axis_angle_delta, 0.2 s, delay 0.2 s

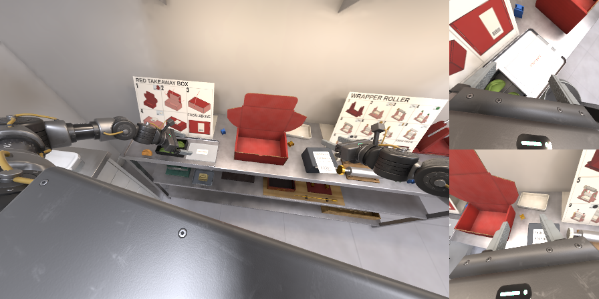R 593 -282 227, 71 40 -58, 49 -87 0, 63. L 492 340 82, 44 -51 -74, -75 -66 0, 110. Base. Head 17 57. Camera 117 21 727, 52 16 -84, 30 -96 0

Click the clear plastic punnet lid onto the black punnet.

right position: 0.0 0.0 0.0
left position: 0.6 -1.7 -1.1; rotation: -0.06 -0.02 -1.00 18.1
base: 0.0 0.0 0.0
head: 0.1 -0.1
